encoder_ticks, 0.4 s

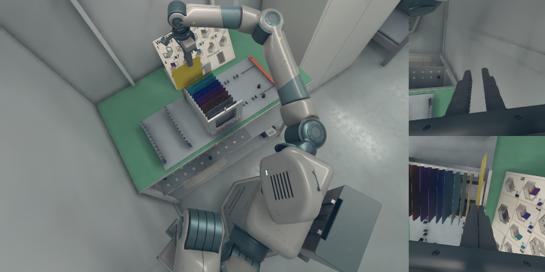R joints 112 44 -95 80 -76 103 -29, 662 -349 1144, 0 0 -100, 91 -42 0, 0. L joints 12 141 52 136 -35 95 -124, 248 286 1304, 24 37 -90, 6 92 39, 20. Torso joints 686. Base. Camera 147 148 1948, 29 -25 -92, -83 -54 -12
3325,2554,964,2956,1182,3215,1717,0,2185,3655,2640,3597,1645,3134,642,20,686,0,0,2048

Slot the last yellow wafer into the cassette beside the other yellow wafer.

3325,2611,947,2994,1174,3205,1695,0,2184,3655,2639,3596,1644,3134,642,20,685,0,0,2048
